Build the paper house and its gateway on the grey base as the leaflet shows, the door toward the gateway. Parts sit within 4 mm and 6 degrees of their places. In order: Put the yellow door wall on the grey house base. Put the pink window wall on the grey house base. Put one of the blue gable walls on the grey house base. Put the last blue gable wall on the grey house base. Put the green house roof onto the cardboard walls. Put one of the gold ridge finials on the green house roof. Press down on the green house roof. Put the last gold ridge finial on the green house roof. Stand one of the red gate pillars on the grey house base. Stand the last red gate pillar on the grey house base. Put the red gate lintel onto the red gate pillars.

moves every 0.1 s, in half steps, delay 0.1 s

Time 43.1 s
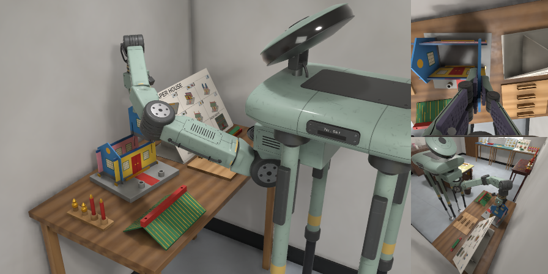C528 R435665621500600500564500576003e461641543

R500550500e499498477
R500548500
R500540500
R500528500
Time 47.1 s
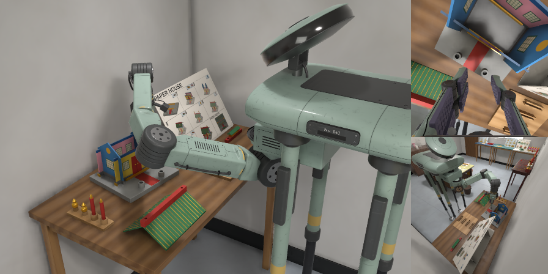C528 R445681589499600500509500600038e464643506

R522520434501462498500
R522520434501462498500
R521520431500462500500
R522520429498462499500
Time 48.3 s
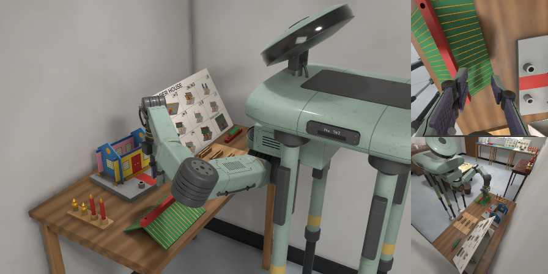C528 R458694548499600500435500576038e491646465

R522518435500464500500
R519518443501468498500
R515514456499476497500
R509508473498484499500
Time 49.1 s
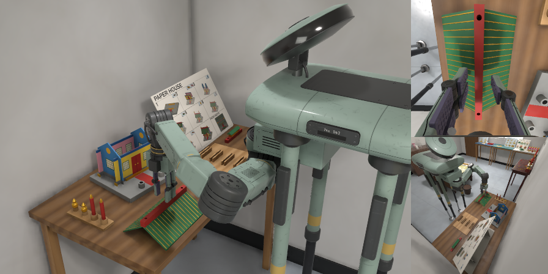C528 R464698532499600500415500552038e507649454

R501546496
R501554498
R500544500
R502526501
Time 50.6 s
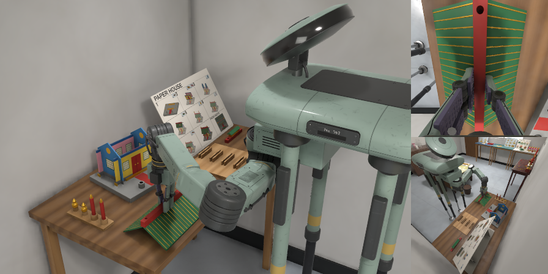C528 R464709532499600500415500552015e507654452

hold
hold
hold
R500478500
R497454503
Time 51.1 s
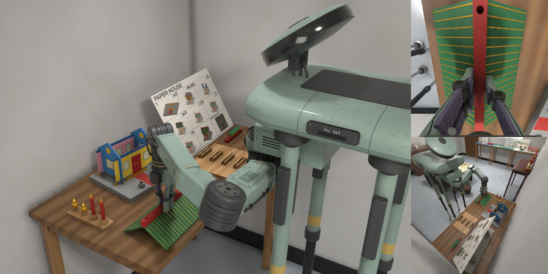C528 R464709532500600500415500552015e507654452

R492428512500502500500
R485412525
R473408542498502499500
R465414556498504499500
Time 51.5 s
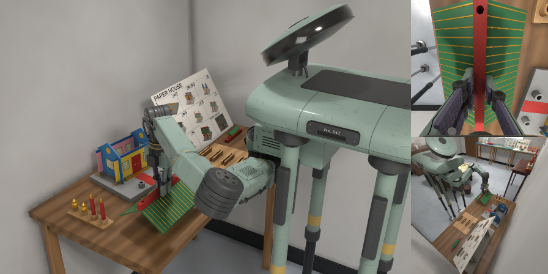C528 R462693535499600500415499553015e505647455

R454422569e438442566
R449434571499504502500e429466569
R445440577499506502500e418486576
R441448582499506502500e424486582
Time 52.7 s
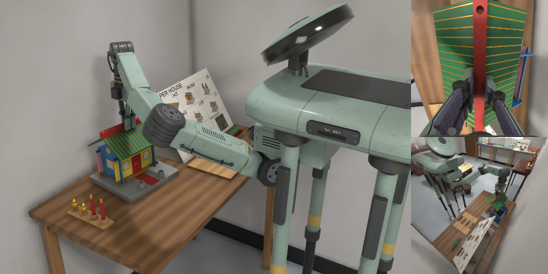C528 R429661585498600496422501562015e470629509

R466516596
R475540582501504504500
R485552552
R492548523
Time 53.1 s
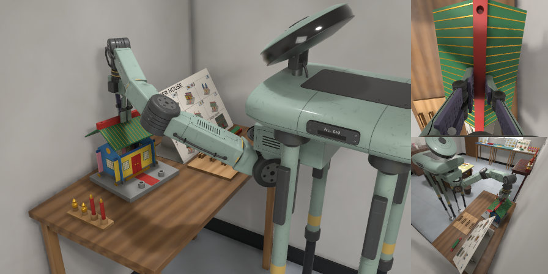C528 R422665604497600495424501565015e465631530

R497530503
R499512497500500500500
hold
hold
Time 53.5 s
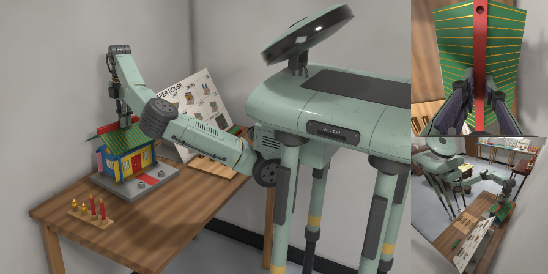C528 R422670605496600496424500565015e463633530

R500502500
R498506499499500502500
R498510499
R498512499
R502510501
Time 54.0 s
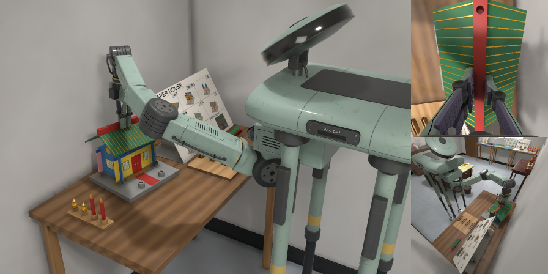C528 R422671605495600495424500565015e463634530

R503508503
R503506503501500498500
R501508503503500497500
R498508499506500496500
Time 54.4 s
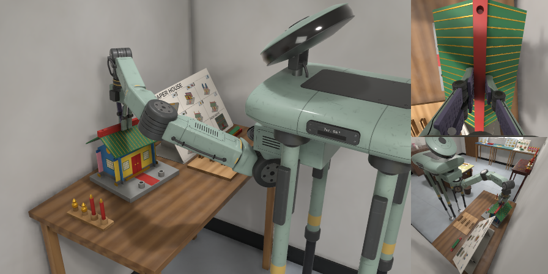C528 R422673606496600495424500565015e463635530

R497508497508500494500
R499508497
R499510497
R500510500
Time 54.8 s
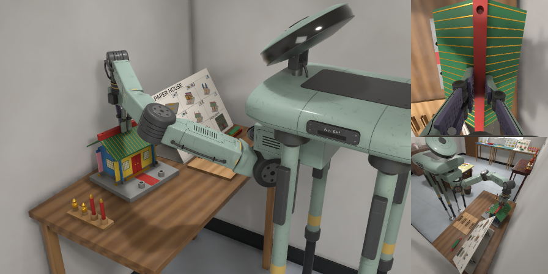C528 R422675605499600500424499565015e462637528

R500510500
R500510500
R501512498
R499512497
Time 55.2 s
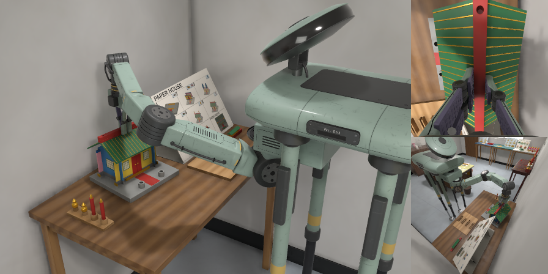C528 R422677605499600500424499565015e462638527

R498510499
R500508500501500498500
R502506501
R500504500
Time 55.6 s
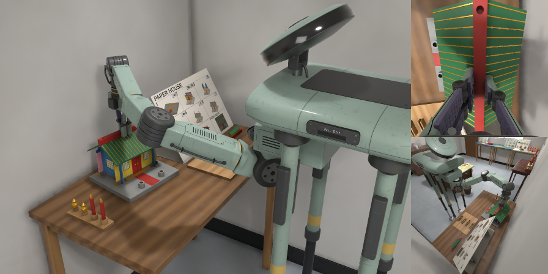C528 R422679605499600500424500565015e461639527

hold
hold
R500504500500500500512
hold
hold
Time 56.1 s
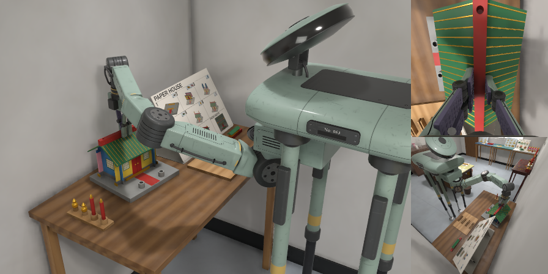C528 R422679605500600500424500565016e461639527

hold
hold
hold
R500486500500500500510
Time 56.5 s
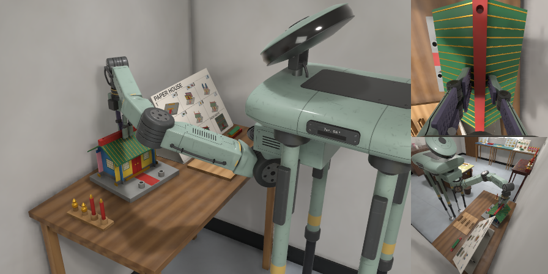C528 R422680605500600500424500565027e461639526

R500460500
R492442487500506500500
R478440459500518500500
R461462432500528500500
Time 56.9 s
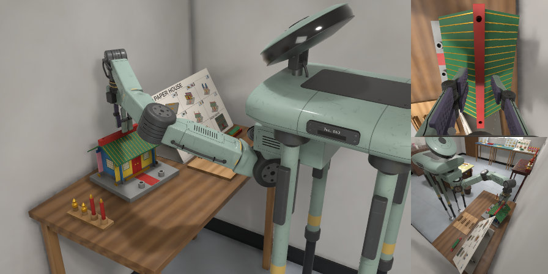C528 R421671603500600500426500567037e462636528

R449484413500534500500
R446504408500538500500
R444512403500538500500
R446514404498538499500
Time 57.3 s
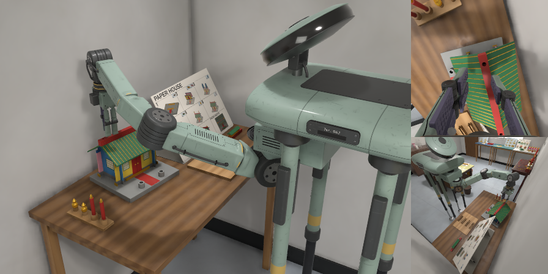C528 R410669586500600501445499583037e463636519

R445512406497538501500
R445516406497540501500
R447522406500540500500
R448532409500538500500
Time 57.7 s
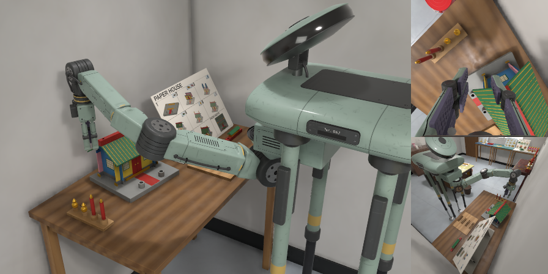C528 R399672566500600500470500595037e463640511

R449544411500536500500
R454560422497532501500
R463576435497526501500
R474578458499518502500
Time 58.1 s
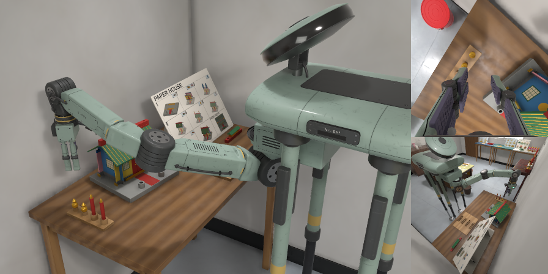C528 R389682549500600500494500600037e463646505

R486564478500510500500
R496542492
R501518498
R500504500
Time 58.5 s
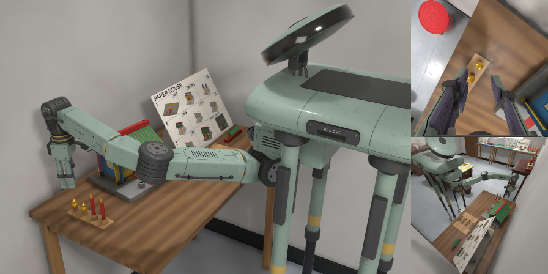C528 R386693544500600500501500600037e462653501

hold
hold
R500520500
R500542500
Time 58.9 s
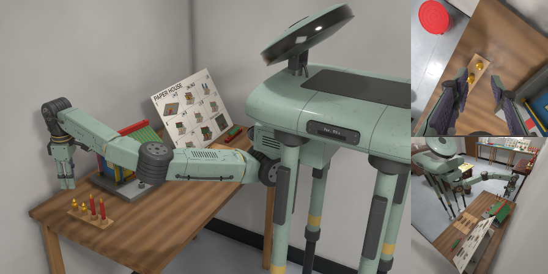C528 R386694544500600500501500600037e462653501

R500564500
R499570502500500500493
R502566501
R502558501
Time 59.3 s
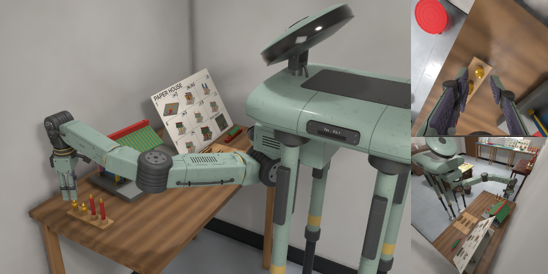C528 R386705544500600500501500600036e462658498

R500546500
R500538500
R500522500
hold
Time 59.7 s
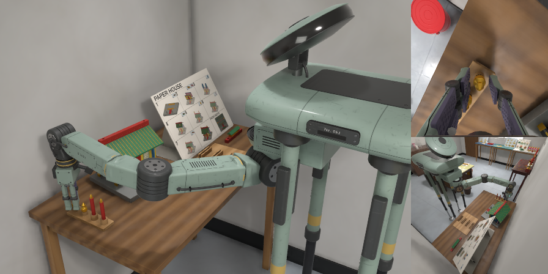C528 R386716544500600500501500600030e462664497

hold
R500500500500500500485
hold
hold
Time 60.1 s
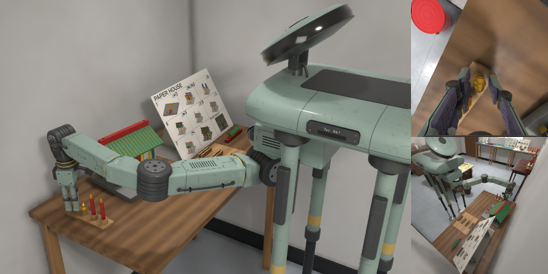C528 R386716544500600500500500600027e462664496

hold
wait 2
R500498500500500500496
hold
hold
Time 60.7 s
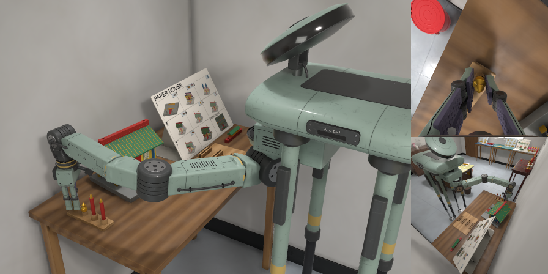C528 R386716544500600500500500600018e462664496

hold
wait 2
R500482500
R500462500
R501436503
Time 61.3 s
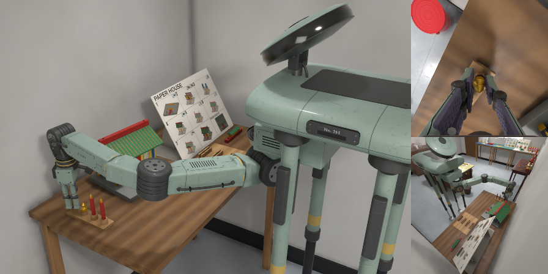C528 R386714544500600500500500600018e462663496

R503422503
R511404510
R523396518
R537400534
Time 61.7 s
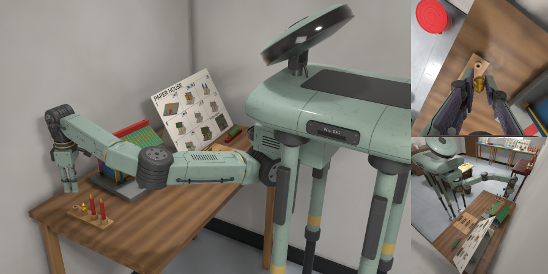C528 R388697546500600500501500600018e463656499

R550410546
R559428562
R564436574
R565452583
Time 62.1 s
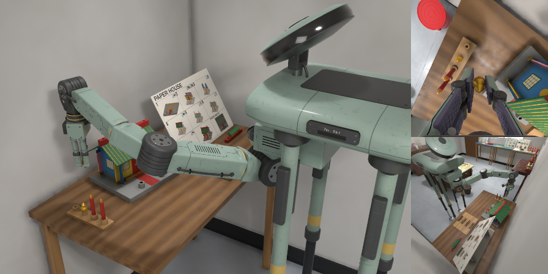C528 R399679556499600500500500600018e465646500

R563460589
R560470592
R558474597
R555480601
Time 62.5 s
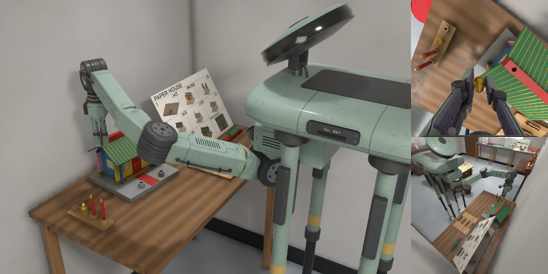C528 R412671575500600499500501600018e464640507

R551482601
R552482604
R552482604
R551484601
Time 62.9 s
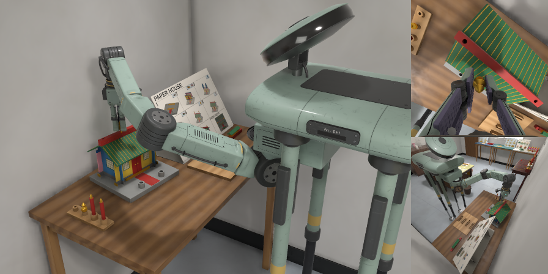C528 R423667596500600499501501600018e463637520

R551484601
R553490600
R551498593
R537516565
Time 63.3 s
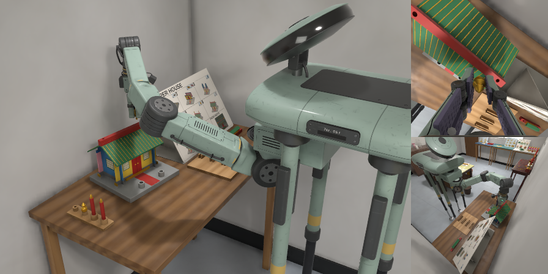C528 R434665617500600499501501600018e463634536

R522526537
R508522513
hold
hold
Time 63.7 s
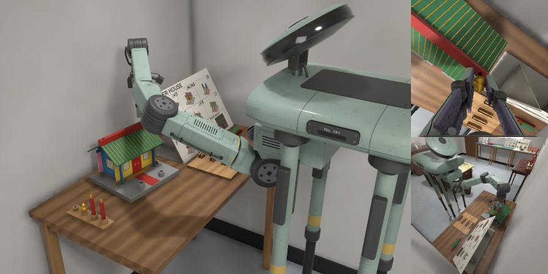C528 R438668624500600500500500600018e463636542

hold
R497502501
R497504501
R497506501
R499508502
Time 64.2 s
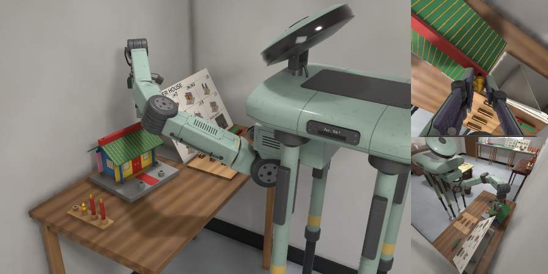C528 R437669624500600500501500600018e463636542

R500508500
R500510500e502496494
R498510499e502496494
R500508500e499502496
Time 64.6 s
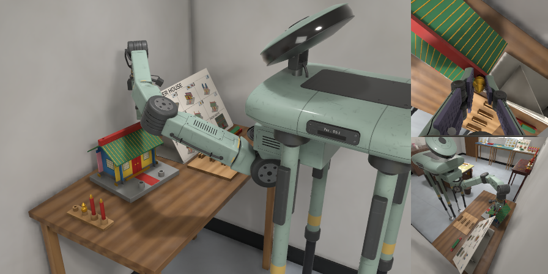C528 R437671624500600500501500600018e463636542

R500508500
R500510500
R500510500
R500510500
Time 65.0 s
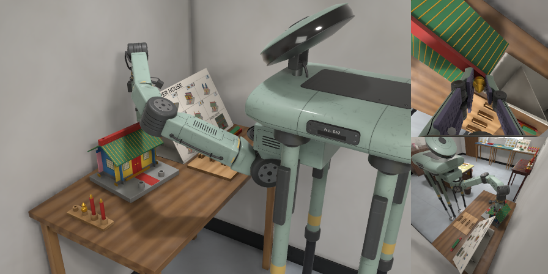C528 R437672624500600500501500600018e462637541

hold
R500504500
hold
hold
R500500500500500500513
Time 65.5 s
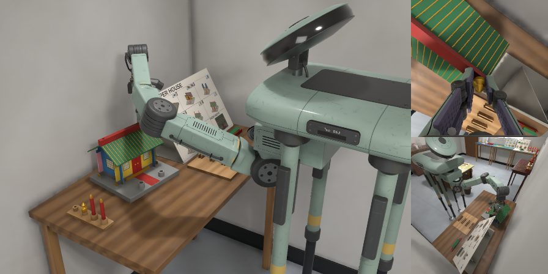C528 R437674624500600500501500600018e462638541

hold
hold
hold
hold
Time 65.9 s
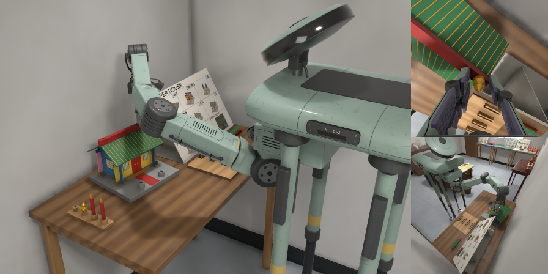C528 R437674624500600500501500600031e462637541

hold
R500488500500500500505
R500462500
R495440490
R487434470
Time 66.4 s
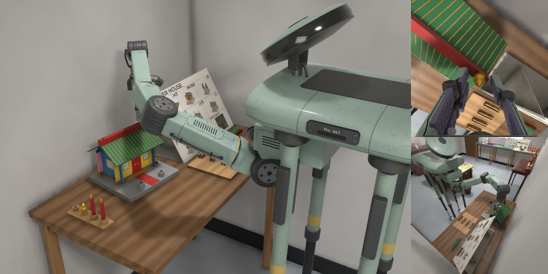C528 R437671624500600500500500600036e463636542

R475458443
R466494417
R461520403
R460532398
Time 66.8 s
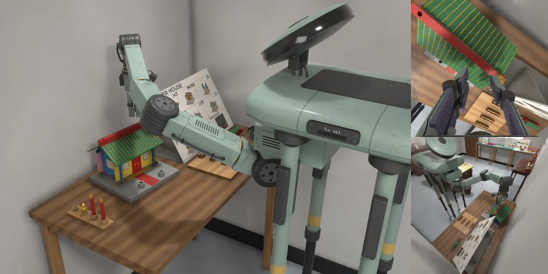C528 R433662613500600500501500600036e464633535

R463534401
R465536398
R466534400
R463532401
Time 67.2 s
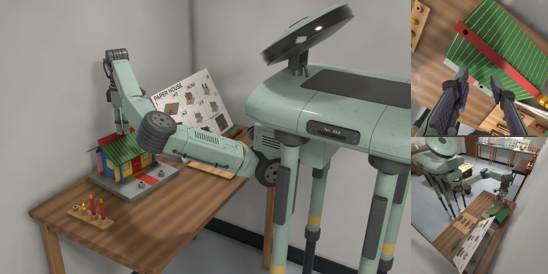C528 R424670590500600500501500600036e463637516

R461534401
R459534402
R455534401
R454532405
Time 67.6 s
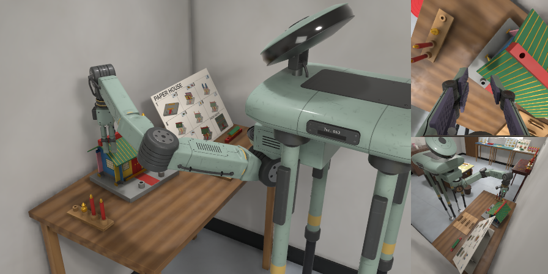C528 R417676572500600500501500600036e466643501

R451534408499500502500
R446534410
R440538415
R439542423
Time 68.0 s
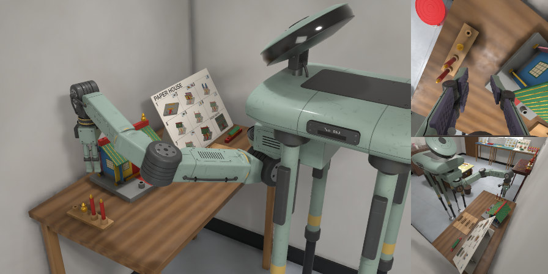C528 R406683552499600500501500600036e468648491

R449544439
R468542464
R482532484
hold
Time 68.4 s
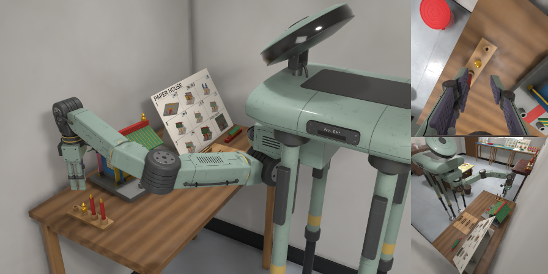C528 R396693539500600500501500600036e468653489

R498504499
hold
hold
R500520500
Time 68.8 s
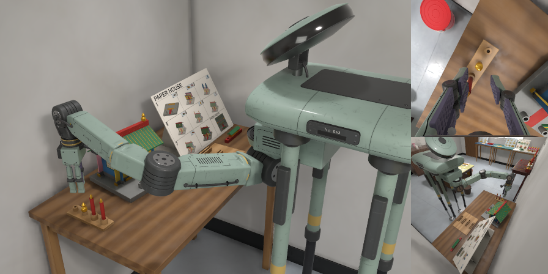C528 R395694539499600500501500600036e468654489

R502540501
R503562499
R501568498500500500495
R503568499
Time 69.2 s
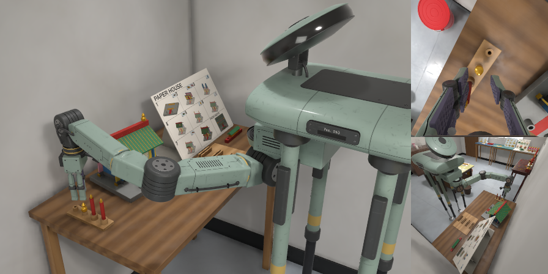C528 R395701539499600500501500600036e468657487

R501560503
R499546502
R500536500
R501522498
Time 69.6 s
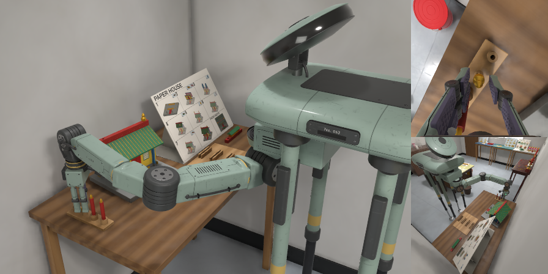C528 R395714539499600500501500600031e468664485

hold
hold
R500498500500500500484
hold
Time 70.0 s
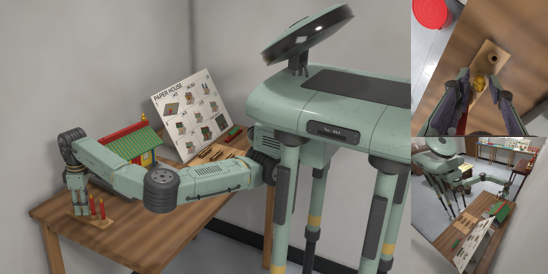C528 R396716539499600500501500600031e468665485

hold
hold
hold
hold
R500500500500500500496
